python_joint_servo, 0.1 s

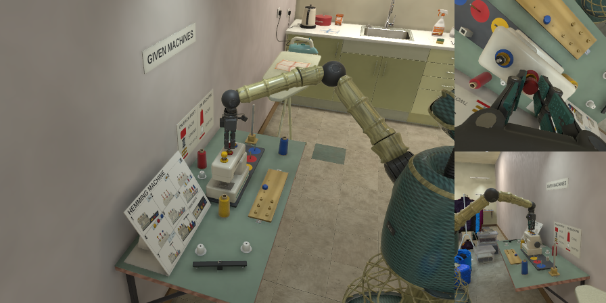R joints 145 45 21 83 -50 -75 -169, 783 -533 1019, 1 0 -100, 3 100 0, 25. Torso joints 510. Base. Camera 921 979 1933, -7 -84 -54, -100 7 2
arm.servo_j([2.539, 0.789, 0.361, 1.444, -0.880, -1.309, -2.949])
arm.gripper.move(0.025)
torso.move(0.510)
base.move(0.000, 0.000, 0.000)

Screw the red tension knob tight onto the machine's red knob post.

arm.servo_j([2.533, 0.788, 0.356, 1.449, -0.879, -1.297, -2.931])
arm.gripper.move(0.000)
